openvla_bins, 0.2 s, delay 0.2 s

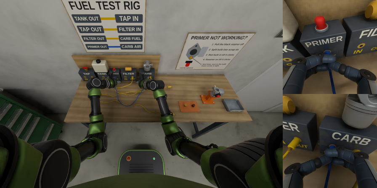R 12 -126 866, -8 -41 91, 96 -29 -5, 0, tips 0 -4 127, 12 -1 128, -12 11 131. L -216 -125 866, 5 -37 93, 96 27 5, 0, tips 0 5 126, 12 2 127, -12 -9 131. Base. Head 0 56. Camera 1559, 0 -56 -83

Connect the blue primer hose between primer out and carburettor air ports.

128 132 125 128 128 128 0 128 128 128 128 128 128 128 128 128 128 132 126 128 128 128 0 128 128 128 128 128 128 128 128 128 128 128 128 128 128
